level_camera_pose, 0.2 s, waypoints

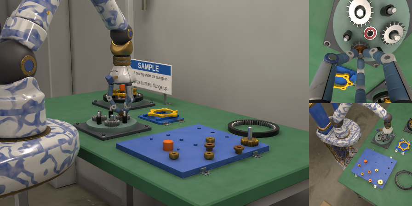R -107 341 1428, 0 100 0, -61 0 79, 14, tips 0 -15 147, 13 7 147, -13 8 147. Base. Camera 1223, 0 22 98, 100 0 0
R473585607500600500439500579014t500500500i500500500m500500500 B500500500

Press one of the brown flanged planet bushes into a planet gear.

R473586607500600499439501579000t500507497i492496495m509494494
